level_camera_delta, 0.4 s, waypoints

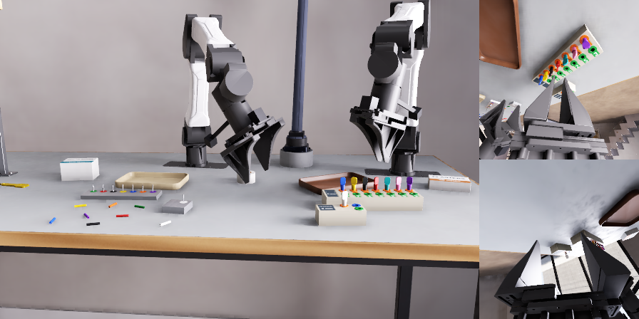R 31 234 946, 50 85 -19, 58 -16 80, 75. L 309 201 935, -24 96 -14, 50 0 -87, 16. Camera 306, 0 21 98, 100 1 0

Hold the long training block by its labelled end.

R589509474477456483500 L499500499499502500500
